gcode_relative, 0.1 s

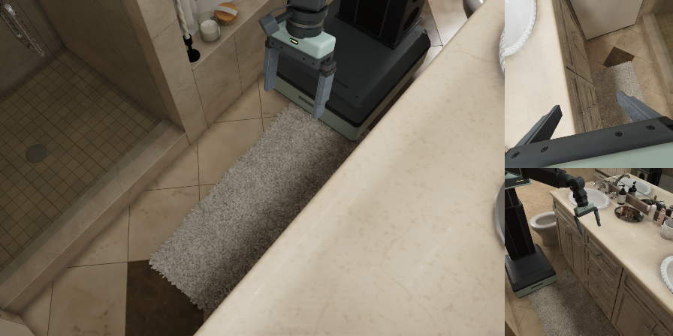R 845 332 792, 34 14 -93, 1 -99 -14, 110. Camera 1265 654 1576, -29 -32 -90, -66 75 -6

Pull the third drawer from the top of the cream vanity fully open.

G91 G1 X0.1 Y0.0 Z-10.4
